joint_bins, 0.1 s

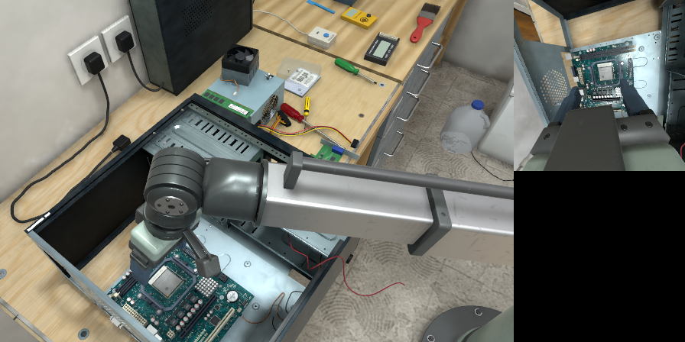R joints 60 99 181 184 0 -84 34, 509 -788 145, 14 -23 -96, -99 4 -15, 74. Camera 673 -500 759, -51 -33 -79, -55 84 1

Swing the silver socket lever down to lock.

128 131 123 122 126 142 128 255
